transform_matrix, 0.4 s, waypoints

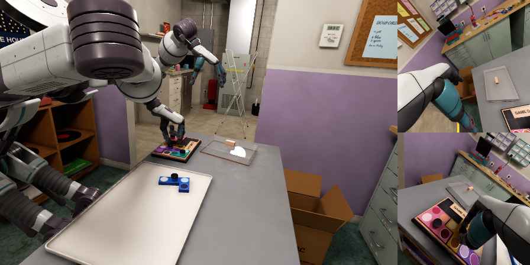R 591 80 47, 3 1 -100, 100 -3 3, 8, tips 21 39 153, 23 78 154, 9 56 78. L 720 254 283, 0 0 -100, -100 0 0, 119, tips 22 14 152, 30 -130 154, 6 -130 154. Camera 718 -738 412, -2 93 -36, 100 5 6
right matrix: 0.034 0.999 0.029 0.591 0.999 -0.034 0.011 0.080 0.012 0.028 -1.000 0.047; gripper: 0.008; thumb: 0.021 0.039 0.153; index: 0.023 0.078 0.154; middle: 0.009 0.056 0.078
left matrix: 0.000 -1.000 -0.001 0.720 -1.000 0.000 0.000 0.254 0.000 0.001 -1.000 0.283; gripper: 0.119; thumb: 0.022 0.014 0.152; index: 0.030 -0.130 0.154; middle: 0.006 -0.130 0.154

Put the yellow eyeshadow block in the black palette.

right gripper: 0.017; thumb: 0.021 0.031 0.153; index: 0.022 0.085 0.155; middle: 0.009 0.056 0.079
